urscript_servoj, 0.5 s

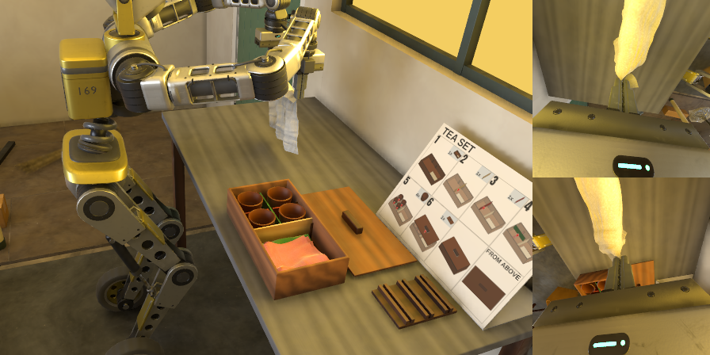R joints 101 28 -84 81 -82 103 -38, 496 -127 251, 0 0 -100, 100 5 0, 2. L joints 106 21 -90 79 104 -99 -29, 488 80 253, 0 0 -100, -100 -4 0, 1. Torso joints 364. Base. Camera -58 -1337 803, 31 79 -53, 94 -32 7
servoj([1.7691, 0.4841, -1.4666, 1.4100, -1.4267, 1.7942, -0.6661]) # right
rq_move(251) # right
servoj([1.8514, 0.3721, -1.5772, 1.3773, 1.8114, -1.7197, -0.5100]) # left
rq_move(252) # left
set_torso([0.364])
set_base([0.000, 0.000, 0.0000])

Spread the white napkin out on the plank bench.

servoj([1.7538, 0.5028, -1.4717, 1.4306, -1.4366, 1.7802, -0.6665]) # right
rq_move(255) # right
servoj([1.8351, 0.3921, -1.5817, 1.4071, 1.7988, -1.7044, -0.5036]) # left
rq_move(255) # left
set_base([0.000, 0.000, 0.0001])
